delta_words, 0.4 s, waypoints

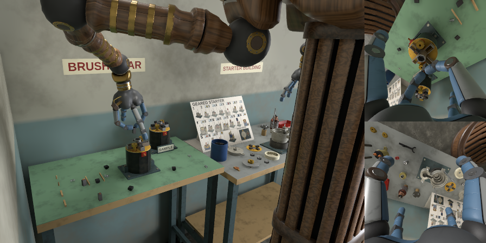R 701 314 1469, 0 100 0, -99 0 -16, 195, tips 0 -110 179, 109 0 179, 0 109 179, -109 0 179. L -202 377 1051, 16 98 10, -83 19 -52, 5, tips 0 12 163, 121 0 174, 0 -13 164, -132 0 169. Base. Camera 1373, 1 31 95, 100 -3 0

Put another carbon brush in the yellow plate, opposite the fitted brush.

R up 1 near 1 tipaway 0t500500500i500500500m500500500r500500500 L right 5 down 17 away 9 tipaway 1 ccw 1 close 5t500496497i500500500m500506495r499500500 B500500500
